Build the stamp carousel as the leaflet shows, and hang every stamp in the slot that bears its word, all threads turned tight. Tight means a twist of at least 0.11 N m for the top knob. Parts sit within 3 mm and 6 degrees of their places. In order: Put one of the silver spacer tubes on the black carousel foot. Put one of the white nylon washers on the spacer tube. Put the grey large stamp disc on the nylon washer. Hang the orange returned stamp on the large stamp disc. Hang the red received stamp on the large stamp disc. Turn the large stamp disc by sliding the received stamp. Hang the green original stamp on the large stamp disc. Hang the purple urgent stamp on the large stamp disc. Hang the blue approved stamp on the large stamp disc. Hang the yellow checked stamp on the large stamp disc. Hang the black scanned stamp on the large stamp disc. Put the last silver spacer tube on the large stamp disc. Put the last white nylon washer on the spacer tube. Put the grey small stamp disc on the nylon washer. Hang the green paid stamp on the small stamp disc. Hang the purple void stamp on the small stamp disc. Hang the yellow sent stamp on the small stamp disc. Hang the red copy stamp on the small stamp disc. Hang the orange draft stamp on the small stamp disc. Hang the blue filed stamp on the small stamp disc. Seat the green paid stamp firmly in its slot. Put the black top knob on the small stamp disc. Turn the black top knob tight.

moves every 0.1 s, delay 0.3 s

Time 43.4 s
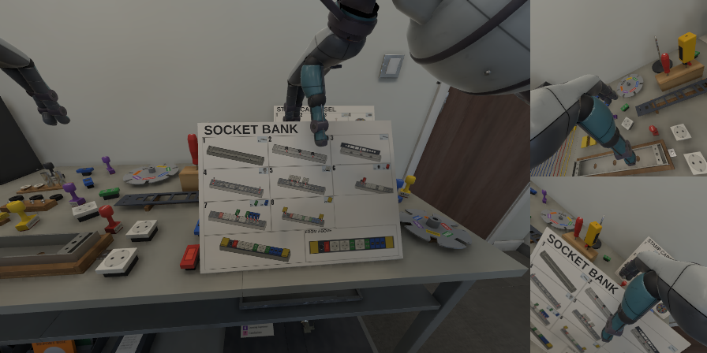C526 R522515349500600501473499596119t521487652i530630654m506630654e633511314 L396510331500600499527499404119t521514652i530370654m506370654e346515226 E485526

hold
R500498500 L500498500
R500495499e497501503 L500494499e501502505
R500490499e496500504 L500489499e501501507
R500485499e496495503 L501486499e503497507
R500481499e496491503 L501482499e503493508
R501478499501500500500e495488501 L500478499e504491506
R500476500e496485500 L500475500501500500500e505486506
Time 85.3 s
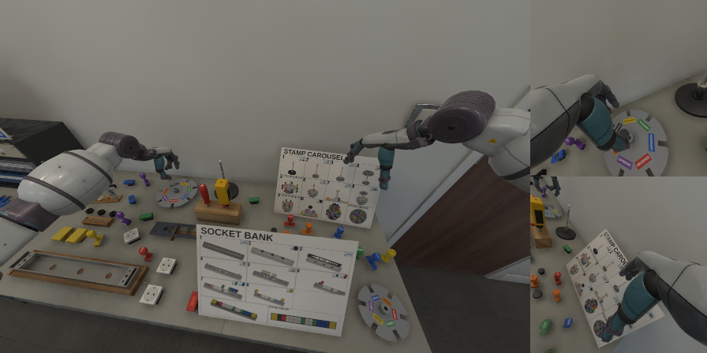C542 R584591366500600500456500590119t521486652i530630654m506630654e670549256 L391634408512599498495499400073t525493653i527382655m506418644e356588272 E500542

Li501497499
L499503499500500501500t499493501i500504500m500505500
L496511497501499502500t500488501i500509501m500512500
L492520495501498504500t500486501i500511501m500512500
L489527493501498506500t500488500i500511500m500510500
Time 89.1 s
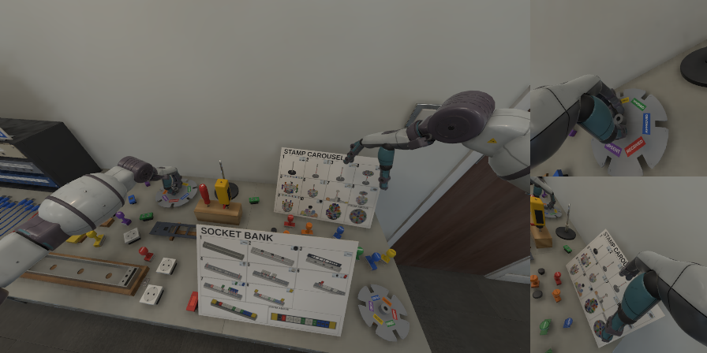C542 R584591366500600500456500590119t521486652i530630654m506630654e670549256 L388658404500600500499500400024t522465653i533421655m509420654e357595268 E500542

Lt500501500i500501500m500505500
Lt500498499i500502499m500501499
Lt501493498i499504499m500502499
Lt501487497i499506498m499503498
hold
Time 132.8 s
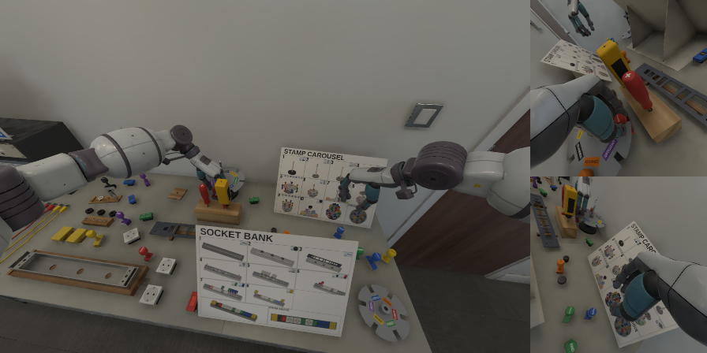C542 R576618349500600500443500582033t521531653i534584654m509585655e672536252 L444641390500600500403500524021t521464653i534422655m509423654e371562304 E500542

R490531481500496501500 L496474497500496500500t500501500i500498500e489485493
R493522486500497500500 L489473497500492500500e484486488
R496511492500498500500 L481477496500487500500e479488481
L476481495500484500500m500499500e475489476
R500500500 L474483494500482499500e475489475
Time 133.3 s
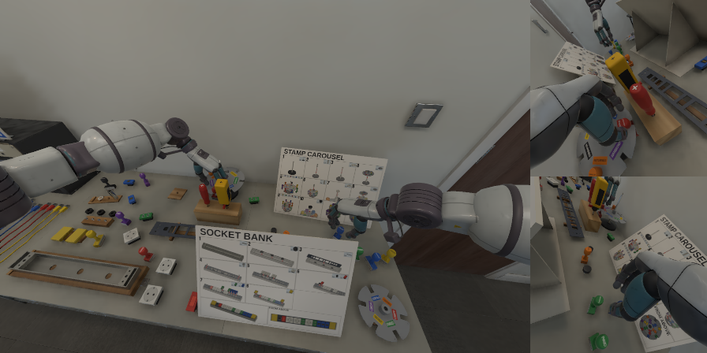C542 R570637338500600500435500576033t521531653i534584654m509585655e671541254 L441630389500600500402500517035t521470653i534414654m509415654e367557301 E500542

L474486493499482499500
L474483495500482499500
L475484495500482500500
L475483495500482500500
L474483495501482500500
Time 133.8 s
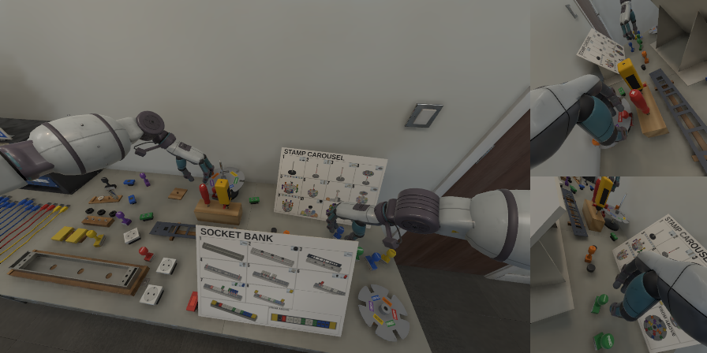C542 R570638338500600500435500576033t521531653i534584654m509585655e672541254 L428621386500600500401500484035t521470653i534414654m509414654e354551287 E500542

L474484494500483500500e483488474
L474483494500483499500e484487473
L475483495500482500500
L475483495500482500500
L475485494500482500500
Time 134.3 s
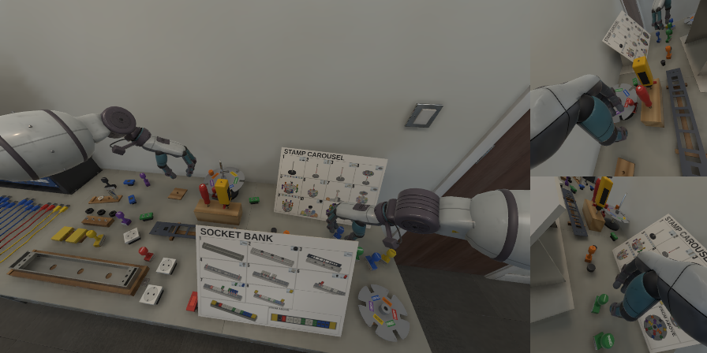C542 R570638338500600500435500576033t521531653i534584654m509585655e672541254 L414612383500600500412500452035t521470653i534414654m509414654e345545272 E500542

L474484494500482500500
L474483495500482500500
L474483495501482500500
L475484495501483500500
L475484495500483500500
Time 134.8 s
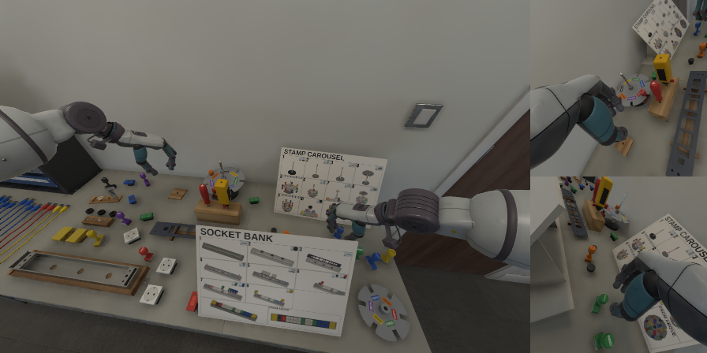C542 R570638338500600500435500576033t521531653i534584654m509585655e672541254 L400603380500600499434500425035t521470653i534414654m509414654e338542259 E500542

L476484495500483501500
L477485495500484501500
L482488496500487500500
L487492497500491500500
L494496499
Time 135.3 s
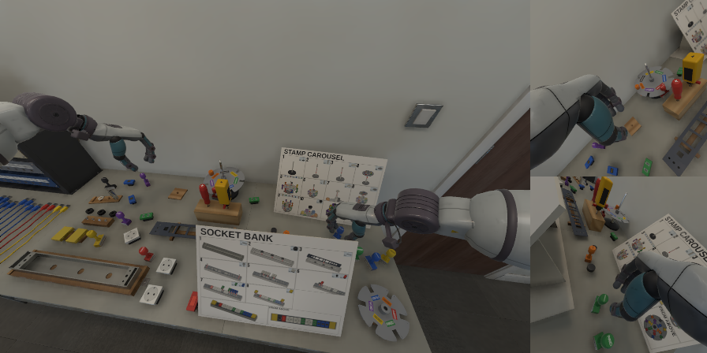C542 R570638338500600500435500576033t521531653i534584654m509585655e672541254 L386594377500600500461500408035t521470653i534414654m509414654e335539248 E500542

L498499500500499501500
hold
L500500500500500500500
L500500500
hold
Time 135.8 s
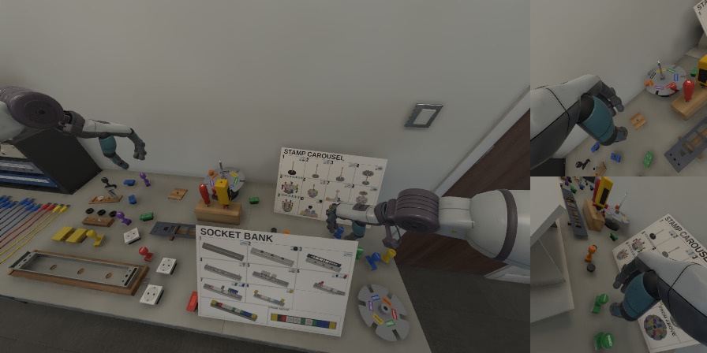C542 R570638338500600500435500576033t521531653i534584654m509585655e672541254 L383592376499600500469500405035t521470653i534414654m509414654e334539245 E500542

R499501499
R495505496
R492511493
R492516493500499500500
R494518495
R497518498
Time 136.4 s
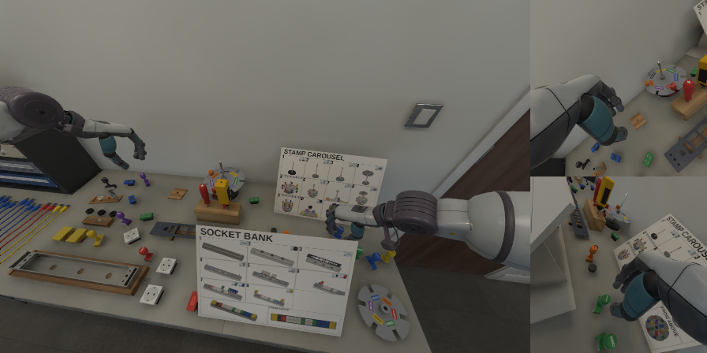C542 R568641336500600500435500576033t521531653i534584654m509585655e671542255 L383592376500600500469500405035t521470653i534414654m509414654e334539245 E500542

R499515499
R500508500
hold
R500500500 L500500500
hold
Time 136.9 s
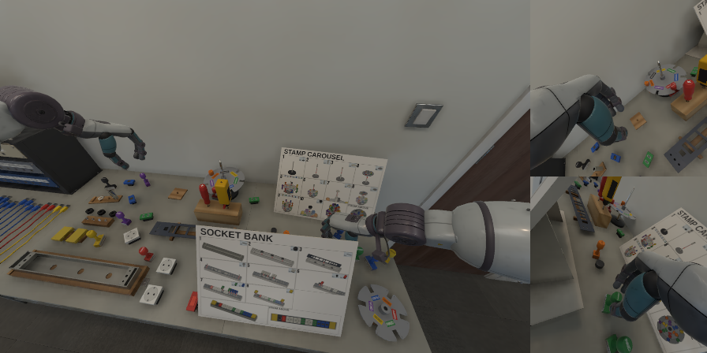C542 R566649335500600500434500575033t521531653i534584654m509585655e670545259 L383592376500600500469500405035t521470653i534414654m509414654e334539245 E500542

Rt500502500i500499500m500498500
Rt500505500i500495500m500494500
Rt500505500
Rt500505500i500495500m500494500
Rt500505500i500495500m500494500
Rt500505500i500495500m500494500
Rt500499500i500499500m500494500
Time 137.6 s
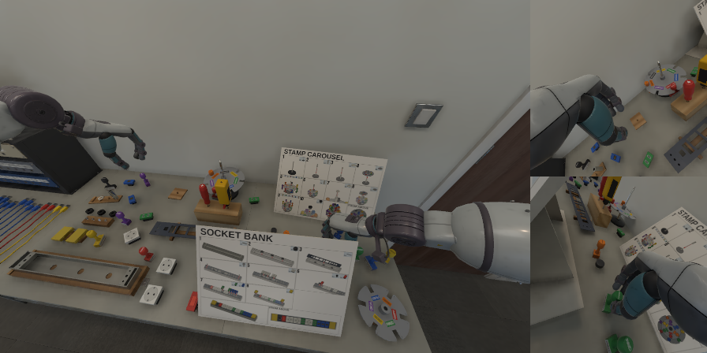C542 R566649335500600500434500575022t522536653i534579655m509579655e670545259 L383592376500600500469500405035t521470653i534414654m509414654e334539245 E500542

Rt500502499i500499499m500499499
Rt501507498i499498499m500499498
Rt501510497i499497499m500499498
R500498500t500508498e499497502
R500489500i500496499m500497499e501493498
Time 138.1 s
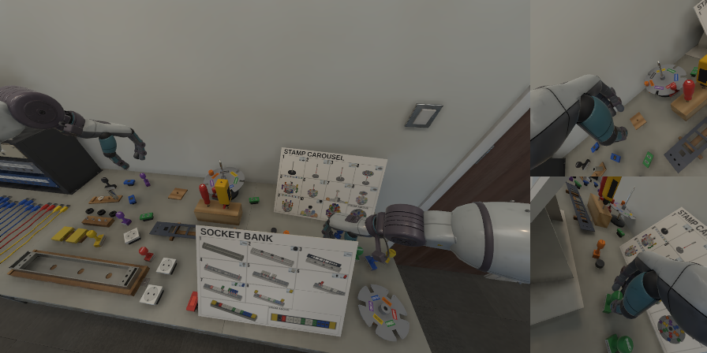C542 R566649335500600500434500575018t522537653i534577654m509574654e670545259 L383592376500600500469500405035t521470653i534414654m509414654e334539245 E500542

R498478501500501500500
R489473507500504500500
R478476513499507500500t501507499
R466486519499510500500i499496499
R457495523500512500500t501508498i499495499m499496499e477502554
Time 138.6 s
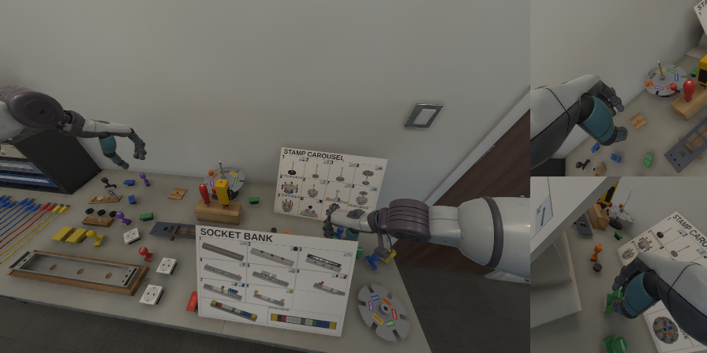C542 R564641336500600501436499577016t521539653i534577654m510575654e670542259 L383592376500600500469500405035t521470653i534414654m509414654e334539246 E500542

R454500525500513499500t501509498 Le500497500
R454500525500513499500
R454500524501513500500
R454501524501513500500i499494498
R454500526501513500500
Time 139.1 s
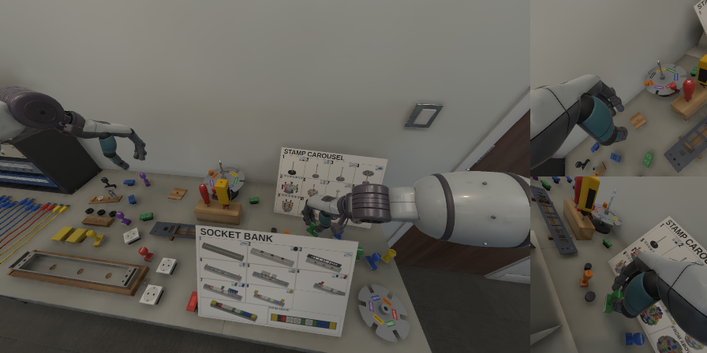C542 R542637348500600499455501589016t521540653i534577655m509574654e656543286 L383592376500600500469500405035t521470653i534414654m509414654e334538245 E500542

R455501529501513499500
R458501531501513499500e453508544
R460500534501513500500e453505539
R463500537501513500500
R465500539501512500500
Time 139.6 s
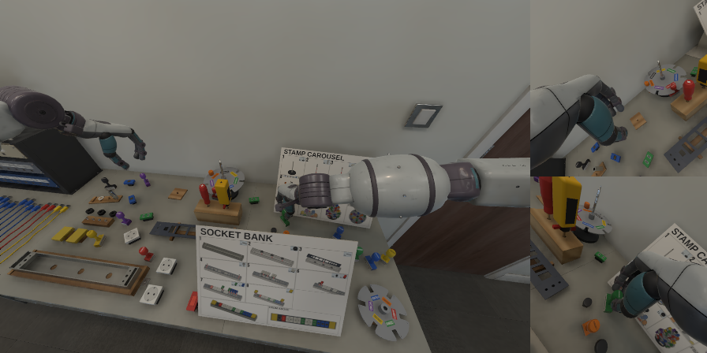C542 R517637362500600499478501598016t521539653i534577654m509574654e632549312 L383592376500600500469500405035t521470653i534414654m509414654e334538245 E500542

R468502540501512499500
R469501542501513499500
R469500543501513500500
R469500543501513500500
R470500541501512500500
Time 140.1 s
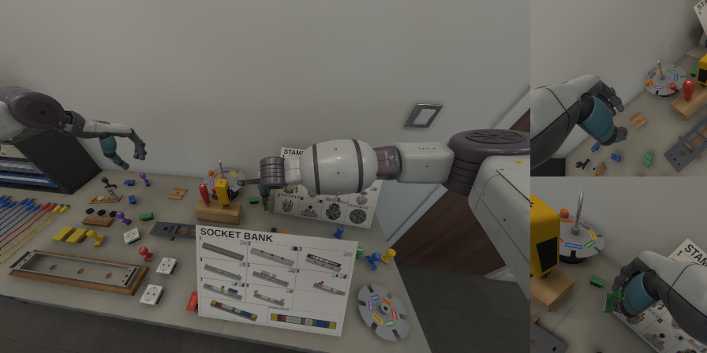C542 R498637383500600499502501600016t521539653i534577654m509574654e606553327 L383592376500600500469500405035t521470653i534414654m509414654e334538246 E500542

R473501538501511500500
R479501530501509500500
R485501521501507499500
R493500511
hold
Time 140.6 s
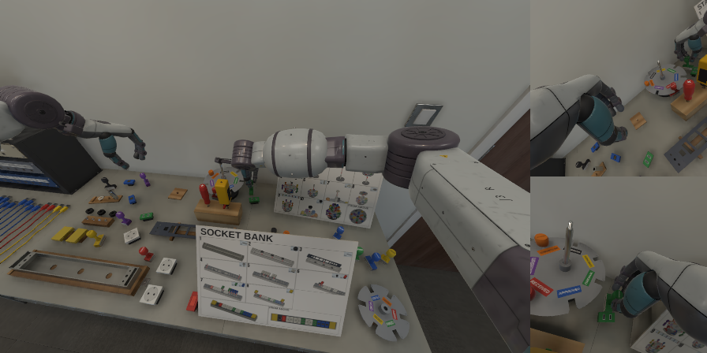C542 R483637403499600499523501597016t521539653i534577654m509574654e582556335 L383592376500600500469500405035t521470653i534414654m509414654e335538245 E500542

R502500501
hold
hold
hold
R496498501502504501500t502509498
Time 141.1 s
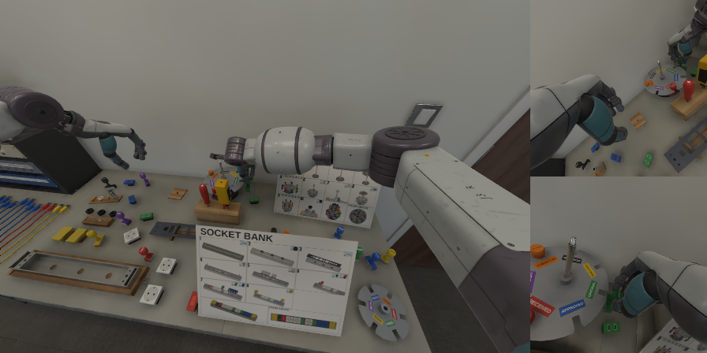C542 R481637406500600500526500596016t521539653i534577654m509574654e578557336 L383592376500600500469500405035t521470653i534414654m509414654e334538246 E500542

R493496502504507501500
R489496502504506500500
R486498502502503500500
R484500502501501500500
R485501502
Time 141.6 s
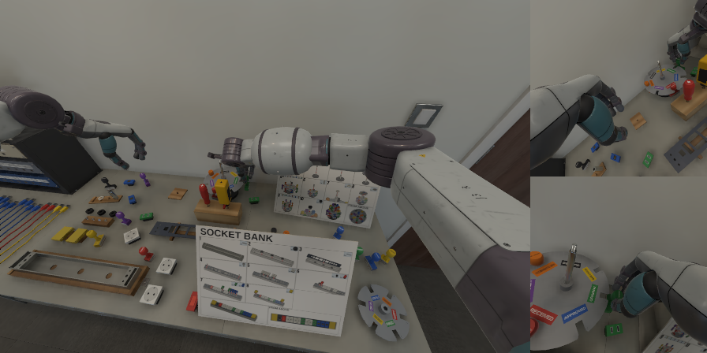C542 R478636407499600504533497594016t521539653i534577654m509574654e574557337 L383592376500600500469500405035t521470653i534414654m509414654e334538246 E500542

R489505501
R494507501
R498505500
hold
hold
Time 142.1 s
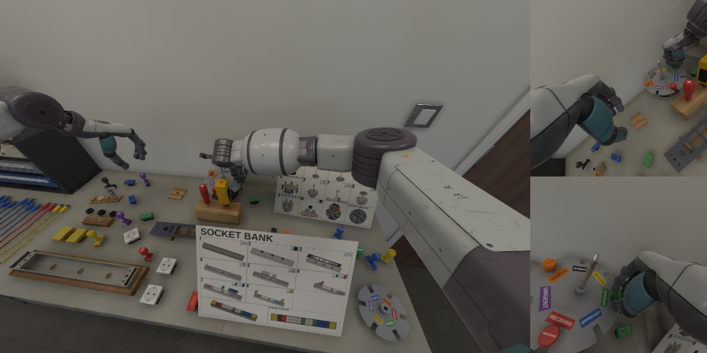C542 R472638408499600505534496594016t521539653i534577654m509574654e568559337 L383592376500600500469500405035t521470653i534414654m509414654e334538246 E500542

R500501500
hold
hold
Rt502508498m500498499
Rt501503499i499498499m500499499
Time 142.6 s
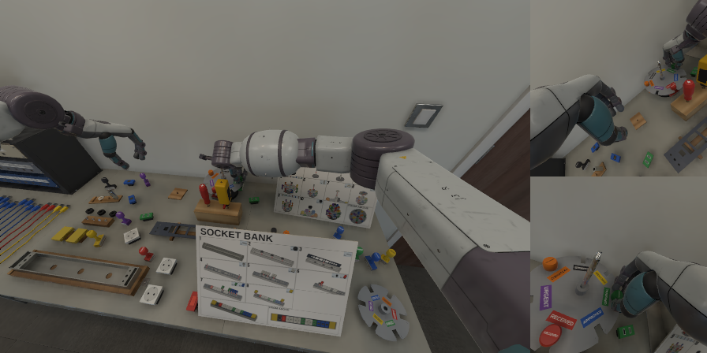C542 R472638408499600505534496594016t521539653i534577654m509574654e568559337 L383592376500600500469500405035t521470653i534414654m509414654e334538246 E500542

Rt500499500i500501500m500501500
hold
Rt500499500i500501500m500501500
Ri500501500m500501500
Rt500498500i500502500m500503500
Rt500494500i500506500m500508500
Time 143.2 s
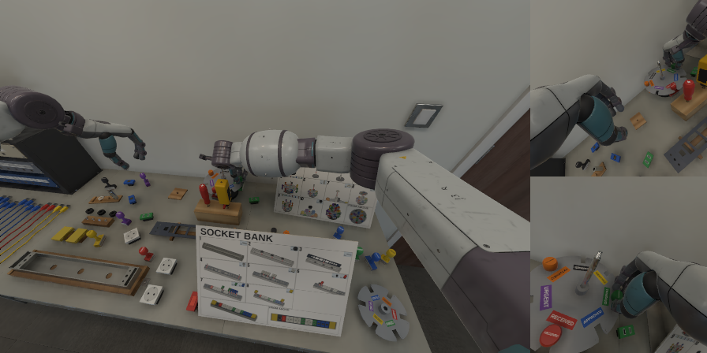C542 R472638408499600505534496594019t521538653i534578655m509575654e568559337 L383592376500600500469500405035t521470653i534414654m509414654e334538245 E500542

Rt500493500i500508500m500510500
Ri500505500
hold
hold
R500499500
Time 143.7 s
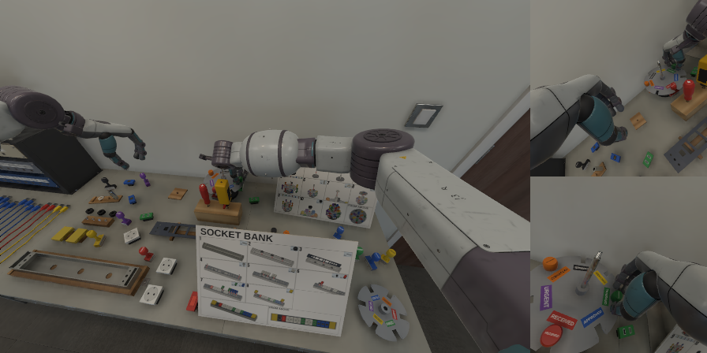C542 R472638408499600505534496594034t521531653i534586655m509585654e568559337 L383592376500600500469500405035t521470653i534414654m509414654e334538246 E500542

R500492501
R501482501
R504472500500499500500
R508465498500497500500
R516460494499495500500
R523456492499493500500
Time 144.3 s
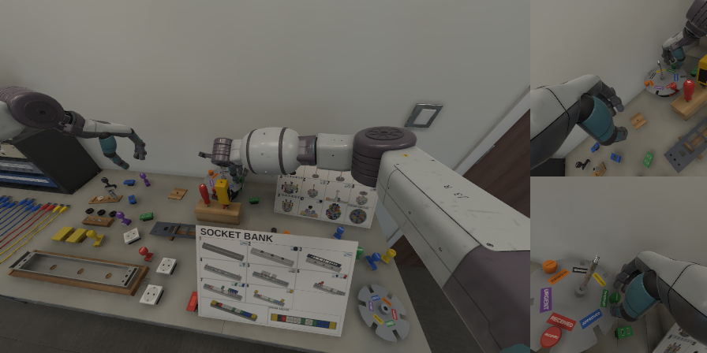C542 R472633408499600505534496594035t521530653i534586655m509586654e570555337 L383592376500600500469500405035t521470653i534414654m509414654e334538245 E500542

R526454490499491500500
R527454490499491499500
R529456489499491499500
R532460487498491500500
R538467485498490500500
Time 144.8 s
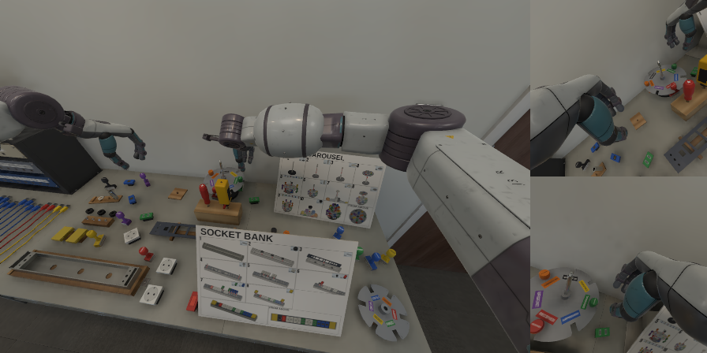C542 R482610404498600505522496597035t521530653i534586655m509586654e587541335 L383592376500600500469500405035t521470653i534414654m509414654e334538245 E500542

R544476483499490500500
R548485482499490500500
R550493481498491500500
R551498480498491500500
R550500480499491500500
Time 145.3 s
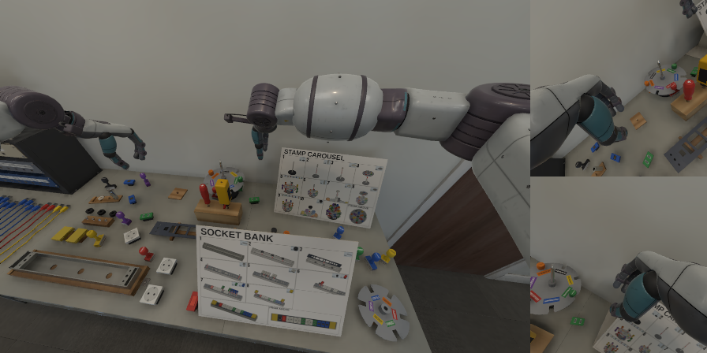C542 R503592397499600504504496600035t521530653i534586655m509586654e614532325 L383592376500600500469500405035t521470653i534414654m509414654e334538245 E500542

R550500480499491500500e547499461
R551500480498491500500e544499459
R551500481498491500500e541500457
R550501481499492500500
R550500480499492500500
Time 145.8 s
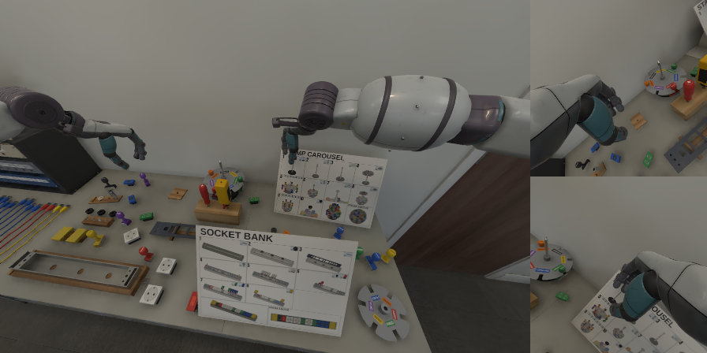C542 R530591386499600503487497599035t521530653i534586655m509586654e641533304 L383592376500600500469500405035t521470653i534414654m509414654e334538245 E500542

R550501480499491500500
R550500481499491500500
R550500481499491500500
R548500481499492500500
R546500482499492500500e518499456
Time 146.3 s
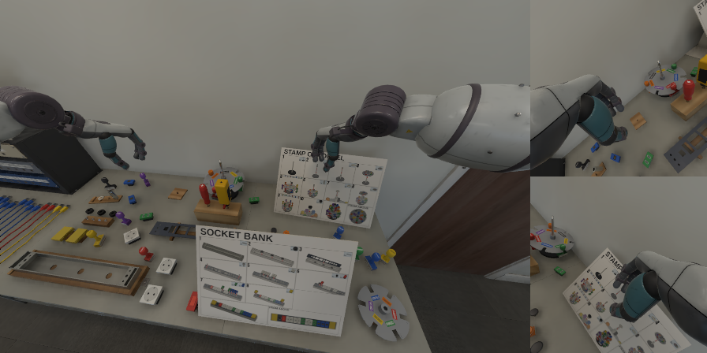C542 R558591376499600502471498596035t521530653i534586655m509586654e661535278 L383592376500600500469500405035t521470653i534414654m509414654e334538245 E500542

R538500485499493499500e513500465
R527500490499496500500e508502476
R514501495499498500500
R505500499
hold
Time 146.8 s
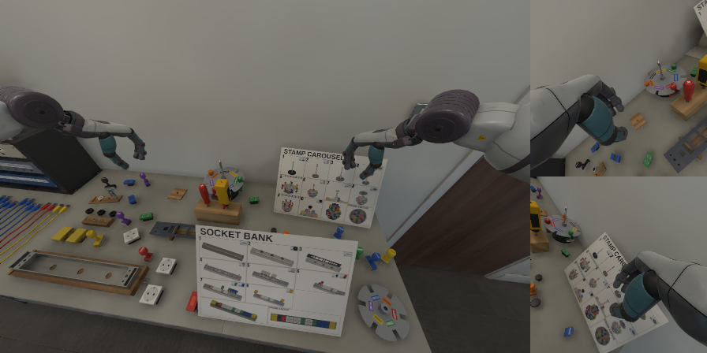C542 R581590366500600501457499590035t521530653i534586655m509586654e671536257 L383591376500600500469500405035t521470653i534414654m509414654e334539245 E500542

hold
hold
hold
hold
B500503499
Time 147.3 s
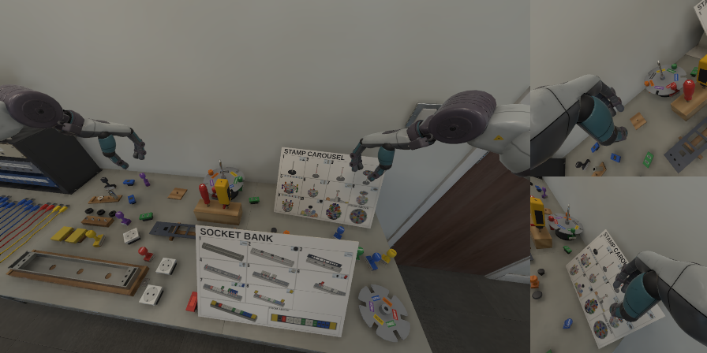C542 R584590365500600500456500590035t521530653i534586655m509586654e671536255 L383591376500600500469500405035t521470653i534414654m509414654e334538245 E500542

R500500500 B501508498
B501513496
B501518495
B502522494
B502525493
B502528492
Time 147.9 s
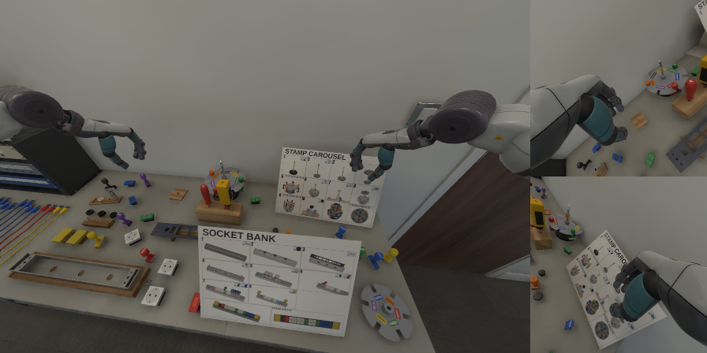C542 R584591365500600500456500590035t521530653i534586655m509586654e671536255 L383591376499600500469500405035t521470653i534414654m509414654e334538245 E500542

B502531491
B503534490
B503536489
B503537489
B503537490
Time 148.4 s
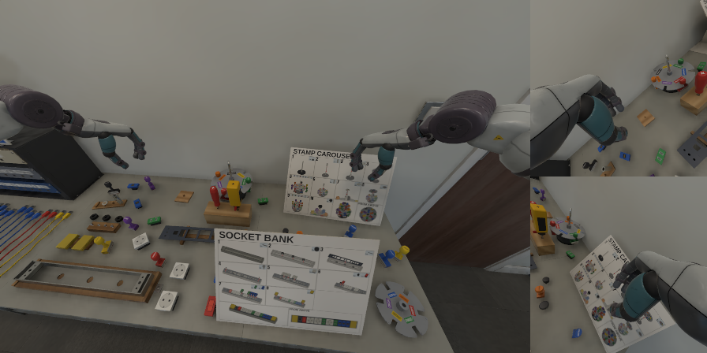C542 R584590365500600500456500590035t521530653i534586655m509586654e671536255 L383591376500600500469500405035t521470653i534414654m509414654e334538245 E500542

B503537490
B502536489
B502535489
B503533490
B503531492
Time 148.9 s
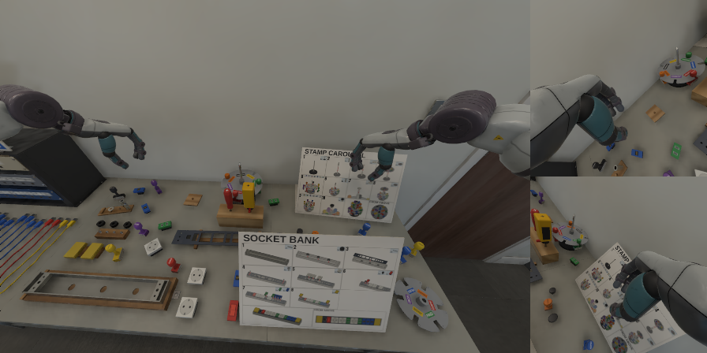C542 R584590365500600500456500590035t521530653i534586655m509586654e671536255 L383591376500600500469500405035t521470653i534414654m509414654e334538245 E500542

B502528492
B502524493
B501521494
B501517495
B501512496
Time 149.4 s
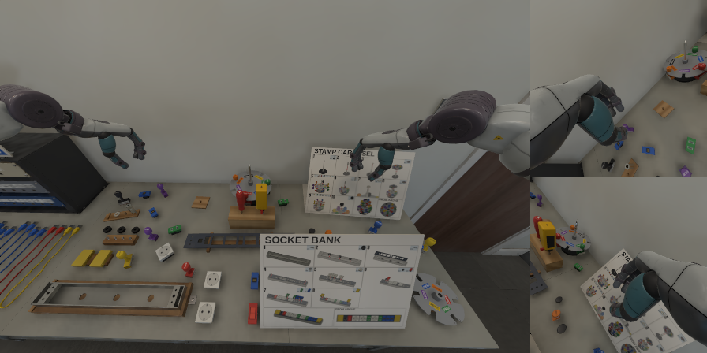C542 R584590365500600500456500590035t521530653i534586655m509586654e672536255 L383592376500600500469500405035t521470653i534414654m509414654e335538245 E500542

B501507498
hold
hold
hold
hold
